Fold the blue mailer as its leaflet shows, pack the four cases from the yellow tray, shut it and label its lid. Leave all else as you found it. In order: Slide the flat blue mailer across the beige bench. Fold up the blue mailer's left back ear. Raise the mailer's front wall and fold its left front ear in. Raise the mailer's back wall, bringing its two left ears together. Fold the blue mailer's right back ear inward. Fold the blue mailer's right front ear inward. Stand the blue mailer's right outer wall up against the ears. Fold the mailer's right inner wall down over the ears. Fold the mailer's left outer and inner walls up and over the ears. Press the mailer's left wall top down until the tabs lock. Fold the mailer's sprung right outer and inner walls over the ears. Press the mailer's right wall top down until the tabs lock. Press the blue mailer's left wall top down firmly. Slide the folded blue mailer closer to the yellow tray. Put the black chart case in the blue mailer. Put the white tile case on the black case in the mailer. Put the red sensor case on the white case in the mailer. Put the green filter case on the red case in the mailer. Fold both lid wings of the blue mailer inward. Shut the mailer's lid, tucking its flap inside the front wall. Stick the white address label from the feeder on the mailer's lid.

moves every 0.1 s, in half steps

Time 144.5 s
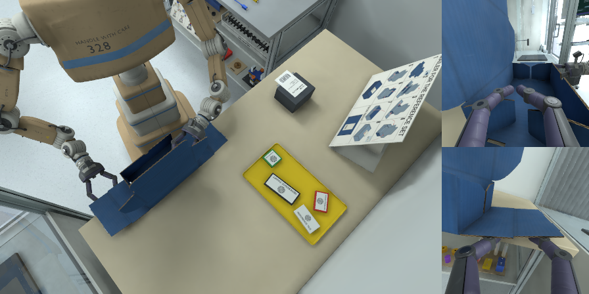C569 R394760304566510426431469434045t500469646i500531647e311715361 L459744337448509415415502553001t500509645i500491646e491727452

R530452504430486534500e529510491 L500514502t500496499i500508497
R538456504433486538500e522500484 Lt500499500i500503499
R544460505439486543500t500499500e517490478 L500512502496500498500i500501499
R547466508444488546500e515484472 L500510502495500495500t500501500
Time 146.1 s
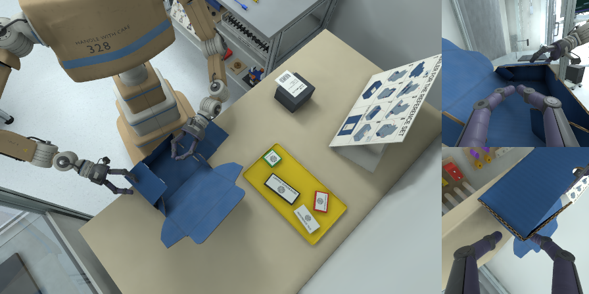C569 R420746309589538473546423545048t500468646i500533646e316683337 L459744337448508415415507552001t500510646i500492646e491727452

R502504504499498506500
R502504504i500494500
R502504504502500502500i500493500
hold
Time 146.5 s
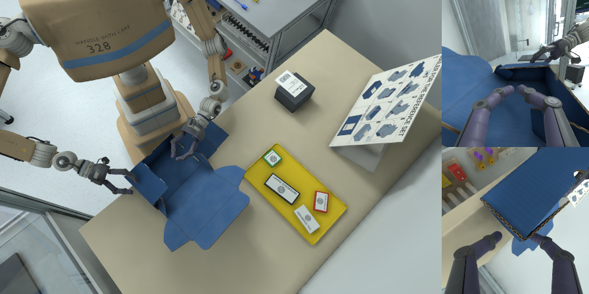C569 R420747309588540474548426546049t500468646i500534647e316682336 L459744337448508415415507552004t500511646i500490646e491727452

Ri500492500
R502506504 L504504500498500500500
Ri500492499 L522472501505496505500
Ri500491499 L545436497515488512500
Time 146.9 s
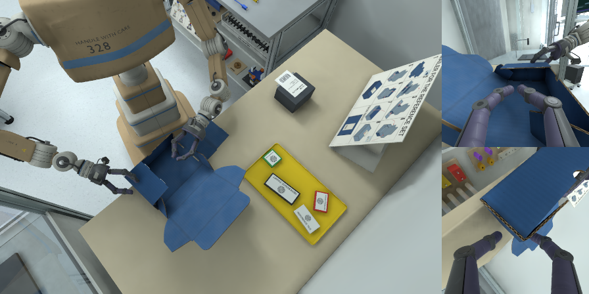C569 R420747309588540474548425546049t500468646i500534647e316682336 L461742337449510415414504551004t500511646i500490647e492727453

L558440483534480522500
Ri500490498 L568466468553472532500
L573482460560468539500
Ri500490498 L573492460560468539500t500499500
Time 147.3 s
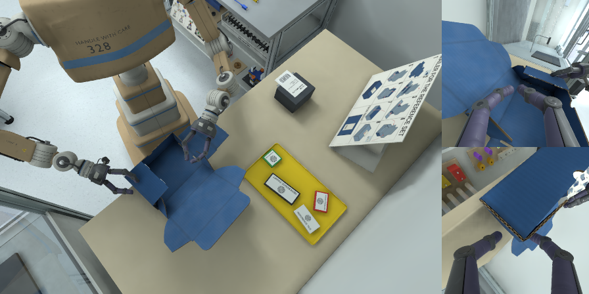C569 R420747309588540474548425546048t500468646i500533647e316682336 L473734332460527413410474534004t500511646i500490647e496723446

Ri500489498 L552532470545478527500
L533564480526488515500
L510544499506498503500
Ri500489498 L488504517493506495500
